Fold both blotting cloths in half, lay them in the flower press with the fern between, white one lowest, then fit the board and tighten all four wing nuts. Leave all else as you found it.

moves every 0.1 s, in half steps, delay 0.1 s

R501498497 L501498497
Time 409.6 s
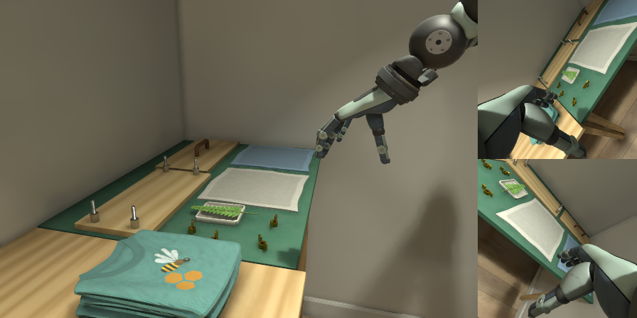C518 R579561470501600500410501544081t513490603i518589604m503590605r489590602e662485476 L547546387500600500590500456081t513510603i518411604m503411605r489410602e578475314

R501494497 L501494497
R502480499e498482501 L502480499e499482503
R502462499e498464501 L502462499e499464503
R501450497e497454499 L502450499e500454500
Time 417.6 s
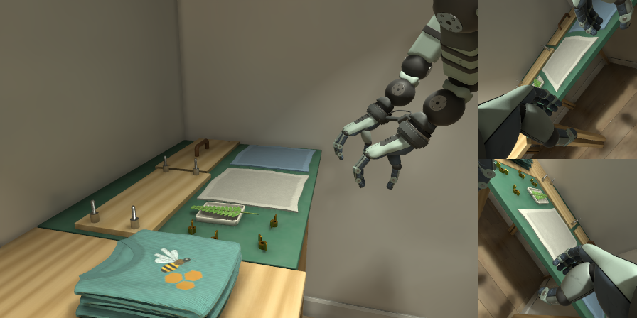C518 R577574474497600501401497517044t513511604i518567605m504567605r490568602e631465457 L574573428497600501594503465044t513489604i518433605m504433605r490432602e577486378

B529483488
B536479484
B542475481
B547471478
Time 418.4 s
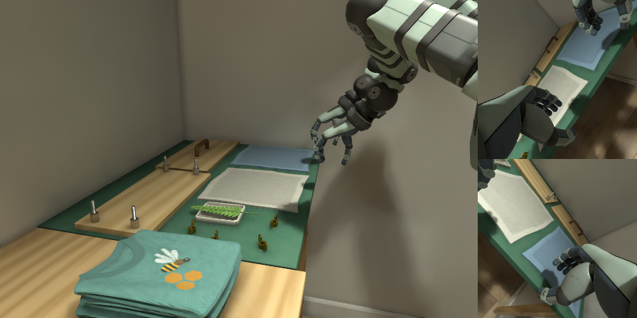C518 R568574521497600501404497528044t513511604i518567605m504567605r490568602e621465498 L560574476497600501589503454044t513489604i518433605m504433605r490432602e558486425

B549470477
B545473479
B540476482
B534480485
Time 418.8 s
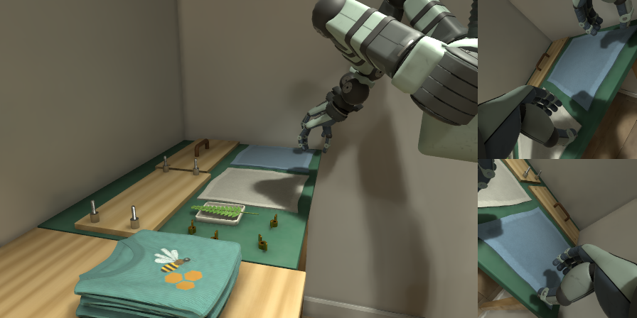C518 R567574547497600501406497534044t513511604i518567605m504567605r490568602e617464519 L555574502497600501586503449044t513489604i518433605m504433605r490432602e550486451

B526485488
B517490492
B508495496
hold
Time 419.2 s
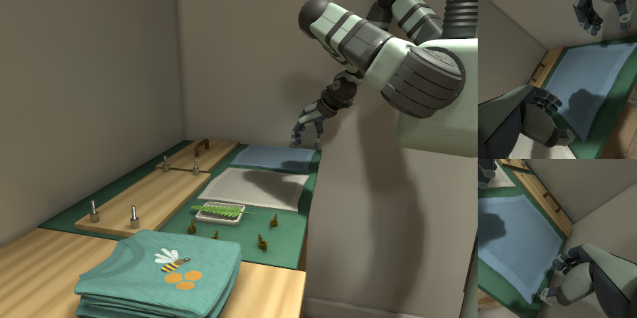C518 R566575557497600501407497536044t513511604i518567605m504567605r490568602e616464528 L553574513497600501585503447044t513489604i518433605m504433605r490432602e547486462

hold
hold
hold
hold
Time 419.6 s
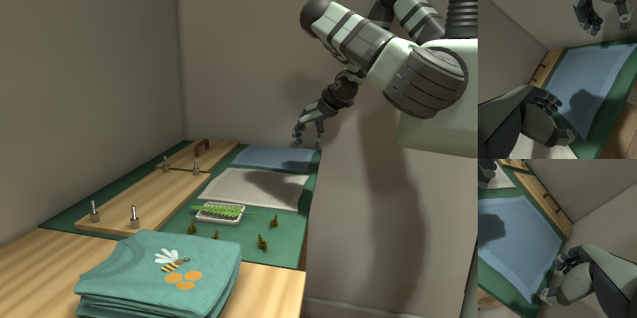C518 R566574556497600501407497536044t513511604i518567605m504567605r490568602e616465528 L554574512497600502585503447044t513489604i518433605m504433605r490432602e547486462

hold
hold
hold
R501498496
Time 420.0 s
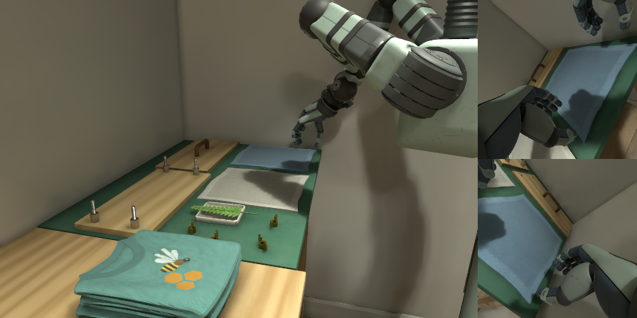C518 R566574557497600501407497537044t513511604i518567605m504567605r490568602e616465529 L554574512497600501585503447044t513489604i518433605m504433605r490432602e547486462

hold
R497510497 L494512502e503504503
R494526494500502500500 L489530506e502512508
R491546490 L483550512502502499500
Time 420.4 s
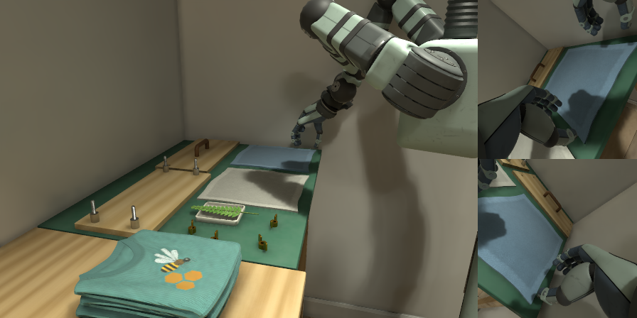C518 R566577556497600501407497537044t513511604i518567605m504567605r490568602e614466530 L552577513497600501585503447044t513489604i518433605m504433605r490432602e547487463

R488562489500502500500 L477564514
R489560491 L482562510
R496548493 L493550504
R501526496 L499528498
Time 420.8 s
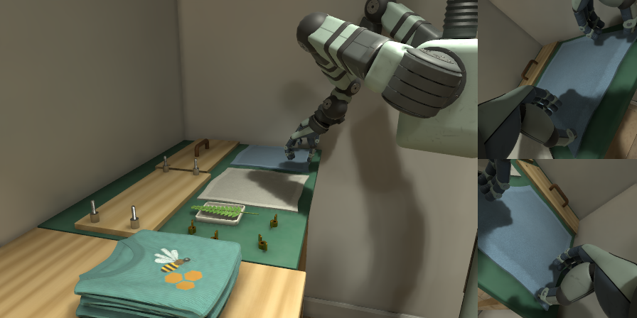C518 R563589555498600501407497538044t513511604i518567605m504567605r490568602e608476534 L549590515498600502584503446044t513489604i518433605m504433605r490432602e547496466

R503508497
hold
hold
hold
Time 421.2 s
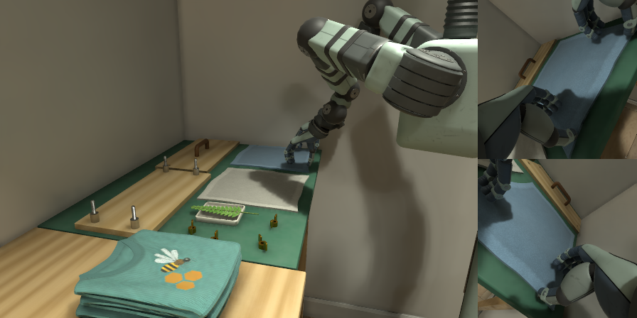C518 R564590555497600501408497538044t513511604i518567605m504567605r490568602e608477535 L549591515497600502584503446044t513489604i518433605m504433605r490432602e547497466

R499502498 L499502498
R501504497 L501504497
R501504497 L501504497
R499504498 L501504497
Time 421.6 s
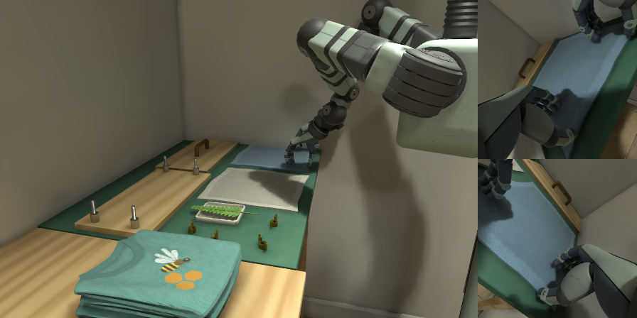C518 R564591555497600501408497538044t513511604i518567605m504567605r490568602e607478535 L549592515498600502584503446044t513489604i518433605m504433605r490432602e547497466

R499504498 L501504497
R499504498t500501500m500499500r500499500 L499504498t500499500i500501500m500501500r500501500
Rt500504500i500496500m500496500r500496500 L499502498t500496500i500504500m500504500r500504500
Rt500505500i500495500m500495500r500495500 Lt500495500i500505500m500505500r500505500
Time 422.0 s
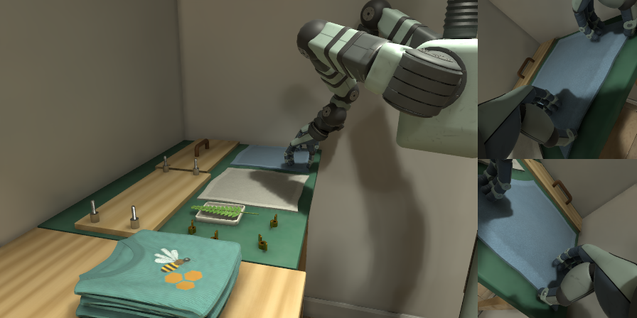C518 R564593555497600501408497538040t513513604i518566605m504565605r490566602e607479536 L549593515498600502584503446040t513487604i517435605m504435605r490434602e547498467

Rt500505500m500495500r500495500 L501502497t500495500i500505500m500505500r500505500
Rt500504500i500496500m500495500r500495500 L501504496t500496500i500505500m500505500r500505500
Rt500504500i500496500m500495500r500495500 L499504496t500496500i500505500m500505500r500505500
Rt500504500i500496500m500495500r500495500 L499506498i500505500m500505500r500505500
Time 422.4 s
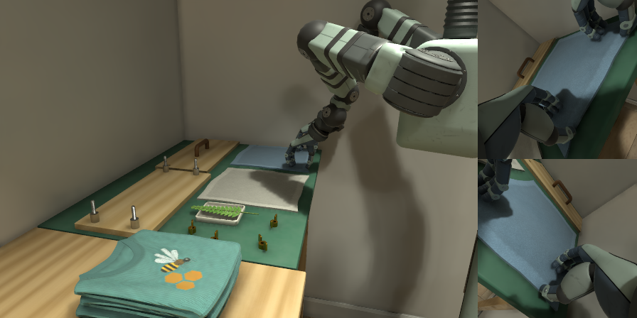C518 R564592555497600501408497538031t513517604i517561605m504560605r490561602e607479536 L549593515497600502584503446034t513485604i518439605m504438606r490439602e547498467

Rt500504500i500496500m500495500r500495500 Lt500495500i500505500m500506500r500505500
Rt500504500i500496500m500495500r500495500 L501504496t500499500i500506500r500505500
Rt500504500i500496500m500495500r500495500 Li500506500m500504499r500505500
Rt500504500i500496500m500495500r500495500 Li500506500m500501499r500505500
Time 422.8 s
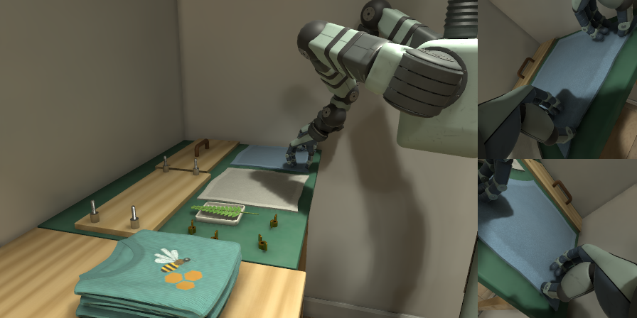C518 R564593555497600501408497538021t513522605i517556605m504554605r490555602e607479536 L549593516497600502584503446031t513486605i518444606m504440606r490445602e547498467

Rt500504500i500496500m500495500r500495500 Li500507500r500505500
Rt500504500i500496500m500495500r500495500 Li500508500r500505500
Rt500505500i500496500m500495500r500495500 Lt500497500i500505499r500502500
Rt500505500i500496500m500495500r500495500 Lt500489499i500509497m500503499r500502500
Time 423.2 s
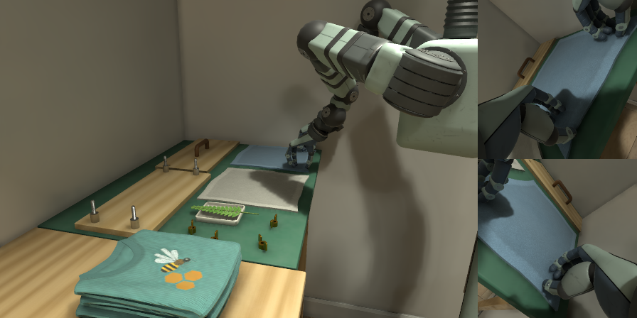C518 R564593555497600501408497538011t513526605i517551605m504548605r490549602e607479536 L549593516497600502584504446031t513487605i518446607m504441605r490451602e547498467

Rt500505500i500496500m500495500r500495500 Lt501482497i499512496m500506499
Rt500505500i500496500m500494500r500494500 Lt501479495i499513495
Rt499505500i500496500m500497500r500496500 Lt502482496i499511497m500506499r500502500
R499502498t499505500i500495500m500498500r500497500 L501504497t501489497i500508497m500505499r500503500
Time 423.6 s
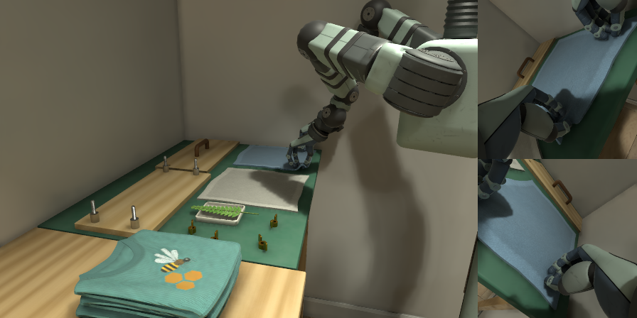C518 R564593555497600501408497538000t513532605i517547605m504542606r490542603e607479536 L549593515497600502584503446007t513471602i517455604m504446604r490452602e547498467

R501504497t500505500i500495500m500496500r500496500 Lt501492498i500508498m500505499
R501504497t500506500i500495500 L503504495t501491497i500508497m500505499r500503500
R501504497t500507499i500494498 Li500509497r500503500
R501506497i500497499m500497498 L503506497t500490497i499510497m500504500r500503500
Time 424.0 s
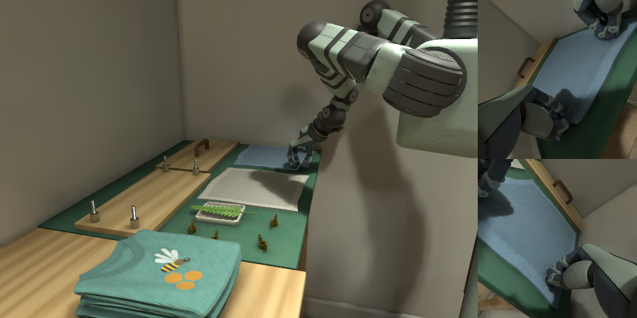C518 R564593555497600501408497538000t512535606i518542605m503540606r490539603e607479536 L548593515497600502584504446004t514470603i518456604m504451604r490455602e547498467

R501506497t501514495i499493497m500496497 Lr500503500
Rt502521493i499490496m501494497 Lt500489497i499510497m500503500
Rt503523491i499489495m501494497 Lt501488496i500511496m500504499r500503500
Lt501487496
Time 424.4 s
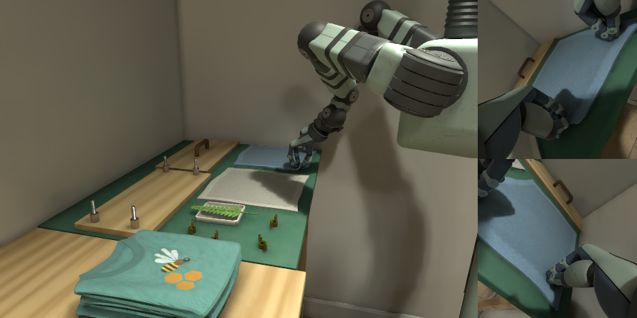C518 R564594555497600501408497538000t512537605i519540605m504537605r490538603e606480536 L548593515497600502584504446002t514470603i518458605m504453604r490458603e547498467

Li498511495r500503500
Lm500503499
Lt500487495i498512495
Lt502487495
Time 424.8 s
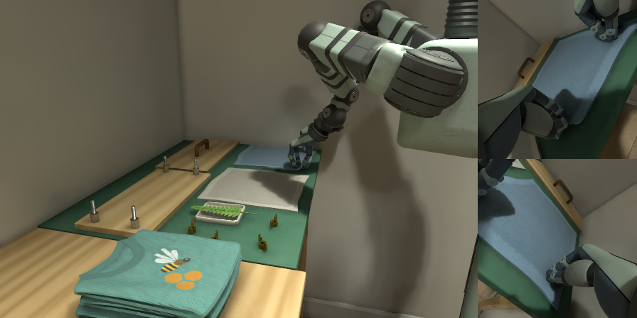C518 R564594555497600501408497538000t512537605i518542605m505537605r490538603e606480536 L549593516497600502584504446001t512469603i515458605m503455604r490461603e547499467

hold
Lt501486495
Lt500485495i498512495m500503500
R494488500 L499492498497502499500
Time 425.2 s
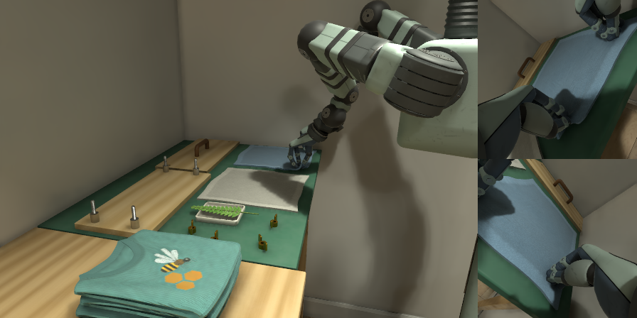C518 R564594555497600501408497538000t512537605i518541605m505537605r490538603e606480536 L549593515497600502584504446000t514470603i518459605m503456604r490461603e547498467

R486466502 L493472498497504499500
R482452502 L487458498499504498500
R485448499502502499500 L487452498499504498500i502513495
R491464499 L492466496
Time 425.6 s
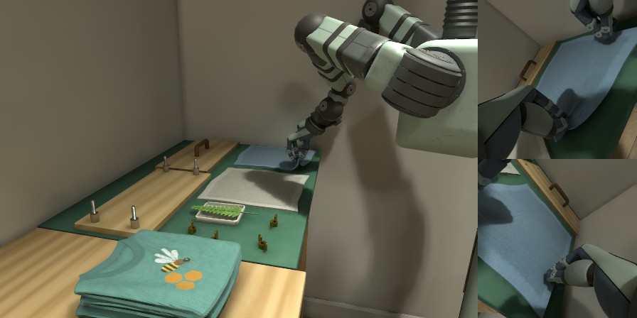C518 R561586556498600501408497538000t512538605i518542605m505537605r490538603e608473532 L546586516498600501583502444000t512470604i515459605m503457604r490461603e544492463

R496484499t500502500i500499500m499503501r500501500
Rt500499500m499505501r500504500 L500498500t501484494m500502499
Rt500499499m499504500 Lt501484494
Rt500500499i500498499
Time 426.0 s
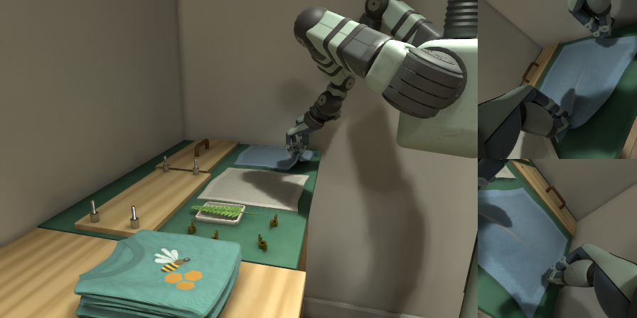C518 R560584556498600501408497539000t512536605i518543606m504539605r490541602e608472531 L546584516498600501583502444000t513470604i517459605m503458604r490461603e544491463

hold
Rt500502500
Rt501503499
Rt501503499
Rt501502499
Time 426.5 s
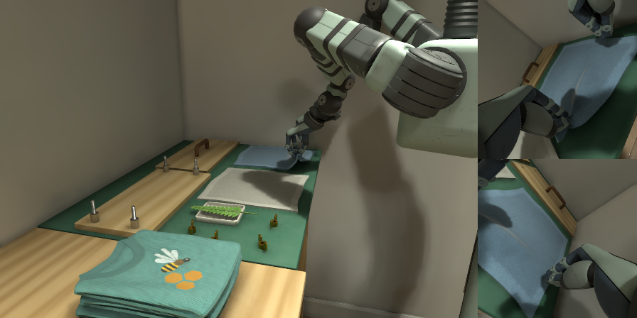C518 R560584556498600501408497539000t512535605i518541605m503541605r490542603e608472531 L546584516498600501583502444000t513470604i517459605m503458604r490461603e544491463

hold
Rt501503499
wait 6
Ri501502500
Rt500503498
Rt500502498
Rt500502499
Rt501504499i500501500
Rt501505499m500499500
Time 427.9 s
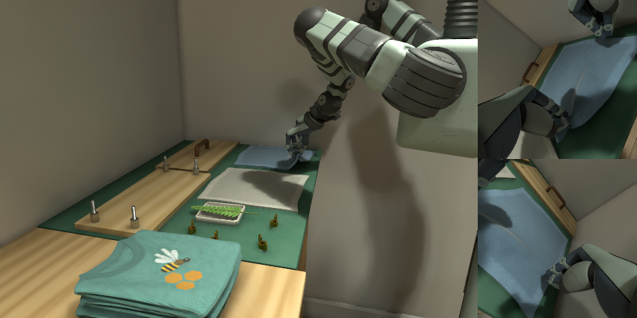C518 R560584556498600501408497539000t511535604i518540605m503541605r490542603e608472531 L546584516498600501583502444000t513470604i517459605m503458604r490461603e544491463

Rt501502499i501503501m500502500r500502500
Rt500491500i501514502m500510501r499511501
Rt500478500i502524502m499519501r500520500
Rt500476500i501525500m500521500r500522500
Ri499518499r501514499
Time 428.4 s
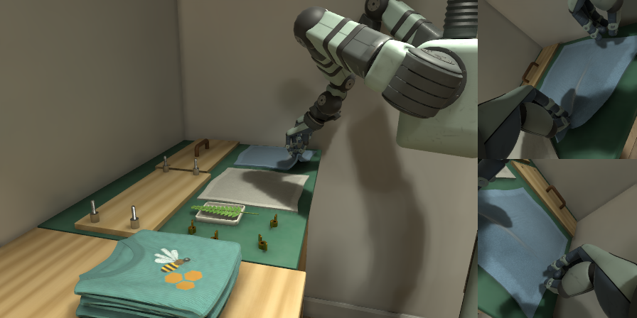C518 R560584556498600501408497539028t511518605i520560608m503557606r489560603e608472531 L546584516498600501583502444000t513470604i517459605m503458604r490461603e544491463

Ri498509498m501510500r500508499
Rt501497500
Rm500503500
hold
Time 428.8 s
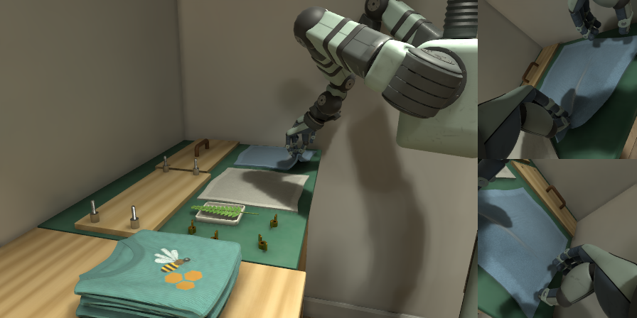C518 R560584556498600501408497539045t512510604i518568606m503567605r489568602e608472531 L546584516498600501583502444000t513470604i517459605m503458604r490461603e544491463

Rt501501501i500499500
R504506494t500501500
R511522488t500501500
R515534487501500502500
R510536491
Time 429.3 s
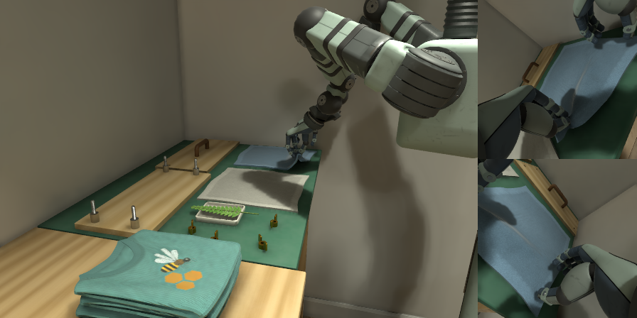C518 R562588554497600501408497539044t513511604i518568606m503567605r489568602e607475533 L546584516498600501583502444000t513470604i517459605m503458604r490461603e544491463

R504526494
R501510496
hold
R501498497
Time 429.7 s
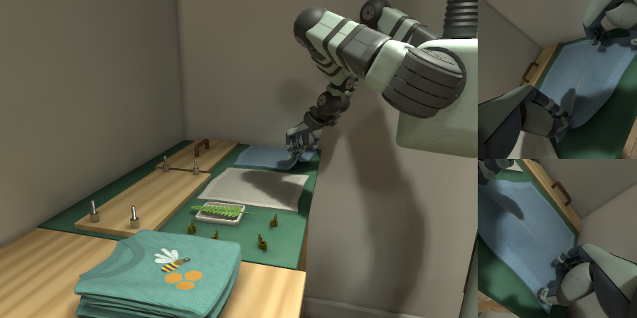C518 R562592554497600502408496539044t513511604i518568606m503567605r489568602e606478534 L546585516498600501583502444000t513470604i517459605m503458604r490461603e544491463

hold
hold
R499500498
R499504498
R499506496
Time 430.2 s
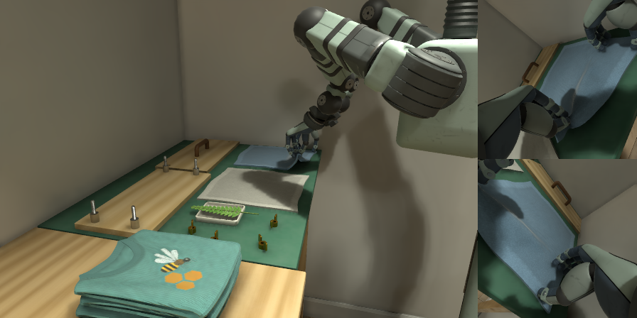C518 R562592554497600502408497539044t513511604i518568606m503567605r489568602e606478535 L546584516498600501583502444000t513470604i517459605m503458604r490461603e544491463

R501506497
R501506497
R501506497
R499504498t500503500i500496500m500497500r500497500
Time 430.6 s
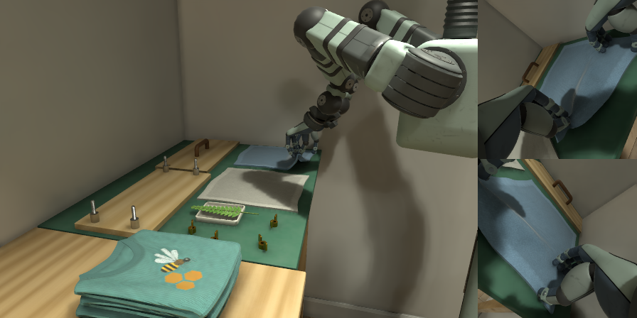C518 R562594554497600502408496539044t512511604i518567606m503567605r489568602e605480535 L546584516498600501583502444000t513470604i517459605m503458604r490461603e544491463

R501506497t500505500i500495500m500495500r500495500
Ri500495500r500495500
Ri500494500m500495500r500495500
Ri500494500m500495500r500495500
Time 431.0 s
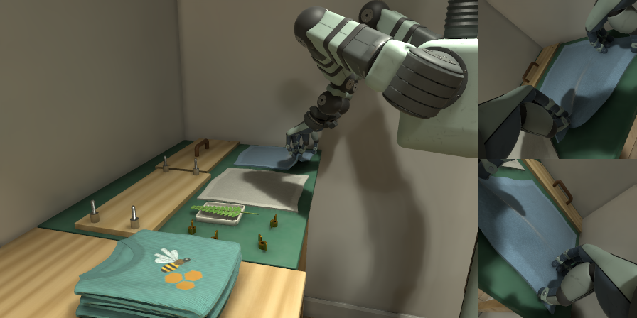C518 R562594554497600501408497539039t512511604i518563606m503563605r489562602e605480535 L546584516498600501583502444000t513470604i517459605m503458604r490461603e544491463

Ri500493500m500495500r500495500
Rt501505500i500493499m500495500r500495500
Ri500492499m500495500r500495500
Rt500506500i500493500m500494500r500495500
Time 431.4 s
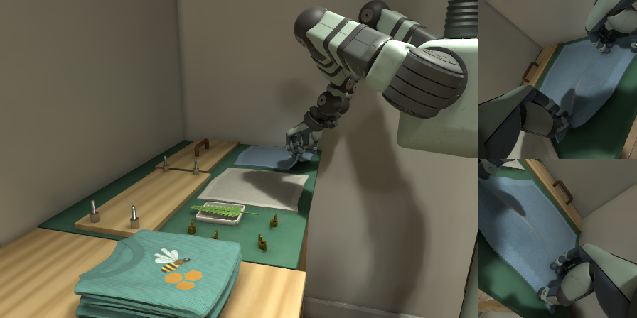C518 R562594554497600501408497539032t512511605i518554605m503557606r489555602e605480535 L546584516498600501583502444000t513470604i517459605m503458604r490461603e544491463

Rm500494500r500495500
R499504498t500502500i500494500m500494500r500495500
Ri500492499m500493499r500495500
Ri500492499m500493499r500495500
